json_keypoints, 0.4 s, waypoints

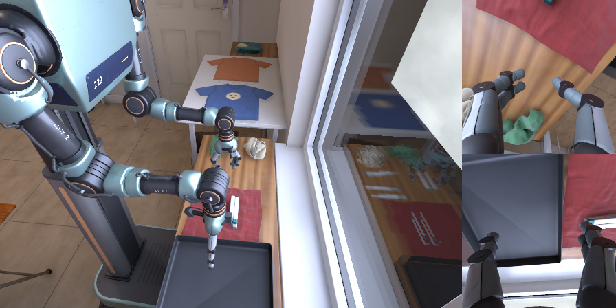R 411 -180 142, 0 0 -100, 0 100 0, 126, tips 0 -75 146, 12 74 147, -12 74 147. L 381 197 82, 0 -1 -100, -89 -45 0, 44, tips 0 31 146, 12 -30 147, -12 -30 147. Base. Camera 508 -586 846, -10 74 -66, 99 14 1
{"right": {"points": [411.2, -179.6, 261.9, 410.9, -252.8, 142.0, 410.9, -106.7, 141.8], "thumb": [0.0, -74.9, 145.6], "index": [11.5, 73.6, 146.7], "middle": [-11.5, 73.6, 146.7]}, "left": {"points": [380.6, 198.1, 201.9, 352.0, 183.3, 82.0, 409.1, 211.7, 81.8], "thumb": [0.0, 30.7, 145.9], "index": [11.5, -30.1, 146.8], "middle": [-11.5, -30.1, 146.9]}, "base": [0.0, 0.0, 0.000]}

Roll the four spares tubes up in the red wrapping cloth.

{"right": {"points": [411.1, -180.0, 261.8, 410.9, -253.0, 141.8, 410.9, -106.9, 141.8]}, "left": {"points": [380.8, 197.6, 201.9, 351.9, 182.8, 82.0, 409.5, 211.5, 81.8], "thumb": [0.0, 30.8, 145.9]}, "base": [-2.6, -0.3, 0.066]}
